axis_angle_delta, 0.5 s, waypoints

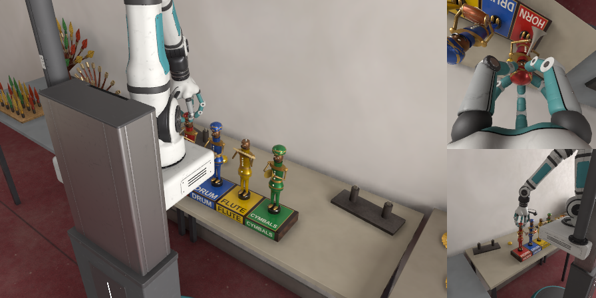R 369 173 276, 14 -1 -99, 51 86 6, 33, tips 0 -24 145, 22 -7 145, 14 21 145, -15 20 147, -25 -7 145. Base. Camera -527 -656 905, 67 51 -53, 60 -80 0

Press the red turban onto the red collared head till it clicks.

position: -0.1 -0.1 0.2; rotation: -0.43 0.90 -0.09 0.5; gripper: 1.8; thumb: 0.0 2.5 -1.5; index: -3.4 1.2 -2.4; middle: -1.9 -2.9 -2.3; ring: 2.2 -3.1 -2.5; little: 3.3 0.9 -2.1
base: 0.0 0.0 0.0
